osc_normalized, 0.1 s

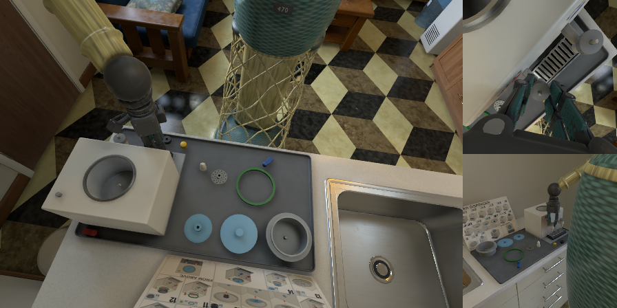R 646 -265 145, 4 0 -100, -84 -55 -3, 31. Base. Camera 919 -3 708, -46 -6 -88, -24 97 6

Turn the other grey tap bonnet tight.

[-0.001, 0.003, -0.001, 0.019, 0.000, -0.299, 0.49, 0.000, 0.000, 0.000]
